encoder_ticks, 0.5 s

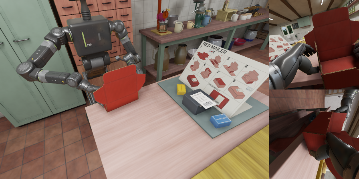R joints 63 46 -75 102 68 -33 -62, 544 -100 845, 72 7 -69, -15 99 -6, 4, tips 17 35 123, 20 55 124, 4 54 124, -12 56 120, -27 55 109. L joints 12 24 -24 126 -6 -52 56, 504 123 902, 59 -38 -72, -81 -20 -56, 54, tips 13 -14 124, 21 -82 126, 4 -83 126, -12 -84 121, -27 -85 109. Torso joints 259. Base. Camera 1175 -182 1430, -71 33 -62, 45 89 -4
2770,2575,1193,3211,2820,1674,1340,4,17,35,123,20,55,124,4,54,124,-12,56,120,-27,55,109,2185,2318,1779,3480,1982,1460,2690,54,13,-14,124,21,-82,126,4,-83,126,-12,-84,121,-27,-85,109,259,0,0,2048

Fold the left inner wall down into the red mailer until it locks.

2755,2572,1187,3198,2807,1697,1325,0,17,52,117,20,48,121,5,51,122,-12,56,120,-27,55,109,2281,2499,1690,3433,2202,1637,2586,61,17,-9,125,21,-83,126,4,-82,126,-12,-83,121,-27,-85,109,259,0,0,2048
